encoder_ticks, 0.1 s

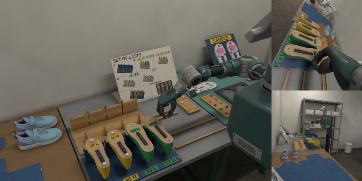R joints 74 33 -82 117 63 -61 25, 446 81 157, 0 1 -100, 48 88 1, 5, tips 15 36 124, 24 55 126, 7 56 125, -10 43 55, -22 42 51. Torso joints 714. Base. Camera -244 702 880, 71 -46 -53, -56 -83 -3
2894,2419,1114,3379,2767,1357,2332,5,15,36,124,24,55,126,7,56,125,-10,43,55,-22,42,51,714,0,0,2048

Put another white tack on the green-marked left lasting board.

2896,2336,1111,3383,2724,1322,2400,0,16,47,121,23,49,124,6,51,123,-11,44,55,-21,42,51,714,0,0,2048
